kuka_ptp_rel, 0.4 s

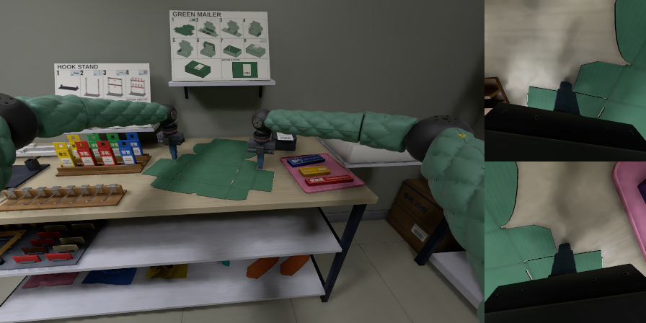R joints 98 33 -101 84 96 -84 67, 898 -149 12, 0 0 -100, -29 -96 0, 0. L joints 106 25 -123 60 115 -75 11, 1020 249 12, 0 0 -100, -29 -96 0, 0. Torso joints 451. Base. Head -5 29. Camera 157 -8 456, 87 -7 -49, -8 -100 0

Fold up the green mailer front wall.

R: PTP_REL {A1 0.19, A2 0.90, A3 -0.19, A4 1.58, A5 -0.19, A6 0.38, A7 -4.97}
L: PTP_REL {A1 3.21, A2 4.80, A3 -1.31, A4 11.18, A5 -2.08, A6 2.38, A7 11.12}
SET_torso({t1 -0.9})
